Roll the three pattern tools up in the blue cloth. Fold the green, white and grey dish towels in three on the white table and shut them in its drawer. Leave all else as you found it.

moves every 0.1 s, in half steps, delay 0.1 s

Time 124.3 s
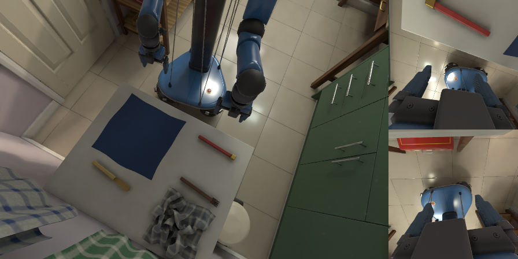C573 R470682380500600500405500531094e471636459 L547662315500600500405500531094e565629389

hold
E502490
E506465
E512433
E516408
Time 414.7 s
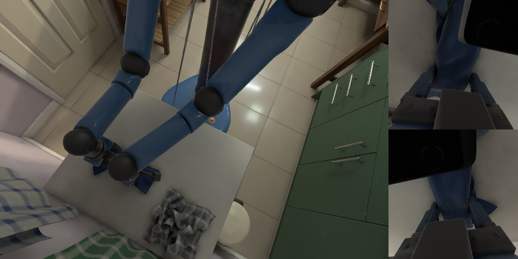C573 R433685276504600498455500411063e459639351 L459685262495600502545500589077e522628312

R500500500500500500497 L502500504502500499497
L502500504
R498500501502500499497 L502500504500500500497
hold
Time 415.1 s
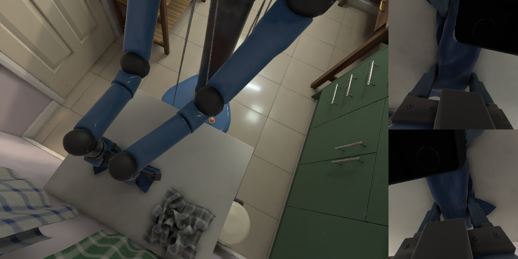C573 R433685276505600498455500411060e459639351 L459685262496600503545500589074e523628312

R500500500500500500497 L500500500500500500497
hold
R500500500500500500497 L500500500500500500497
hold
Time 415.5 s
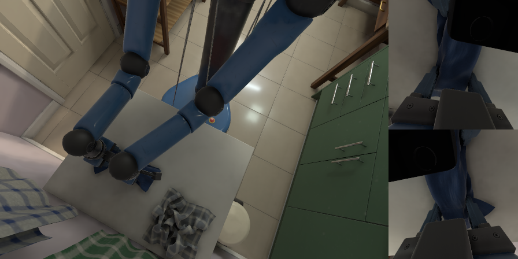C573 R433685276505600498455501411052e458638351 L459685262496600502545500589065e523629313

R501500502500500500497 L500500500500500500497
hold
R500500500500500500497 L501500502500500500497
hold
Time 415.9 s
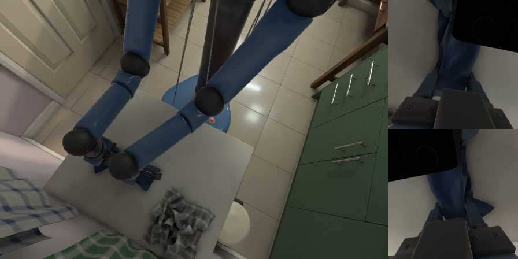C573 R433685276505600498455500411046e458639351 L459685262496600502545500589059e523629313

R500500500500500500497 L500500500500500500497
hold
L500500500500500500497
hold
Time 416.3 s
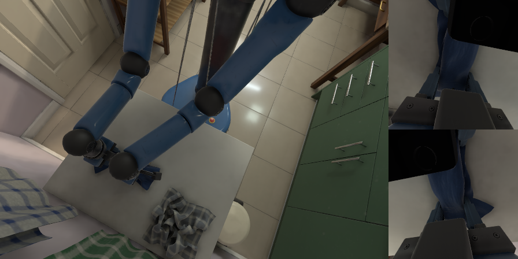C573 R433685276505600498455500411044e458639351 L459685262496600502545500589054e523629313

L500500500500500500497
hold
L500500500500500500497
R501498502
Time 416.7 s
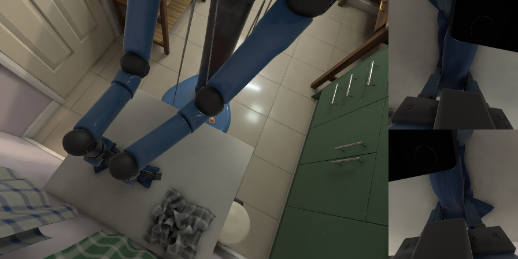C573 R433685276505600498455500411044e458639351 L459685262496600502545500589049e523629313

R504496503
R504498503
hold
hold
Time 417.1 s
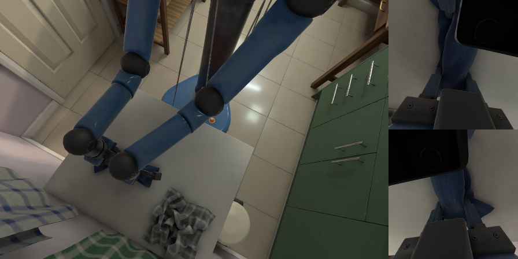C573 R433684276505600498455500411044e459639351 L459685262496600502545500589049e523629313

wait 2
R505496511498498501500 L505496511498500501500
R510492520495498503500 L511494521495500503500
R515486530491500505500 L517488534491500505497
R516478537485500505500 L517478538486500507496
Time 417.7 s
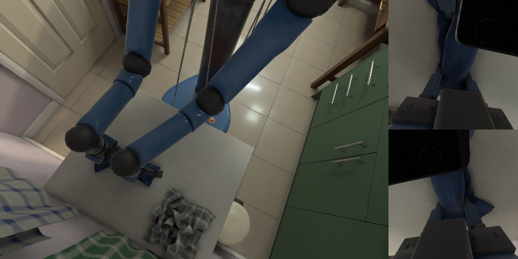C573 R434684278504600496455498411044e460642354 L460684264495600501545502589049e525632315

R509466522478500509500 L512466523480500510509
R499458498477500512500 L500458500477500512500
R488470472484500508500 L487470475482500509497
R477488455493500504500 L478490457
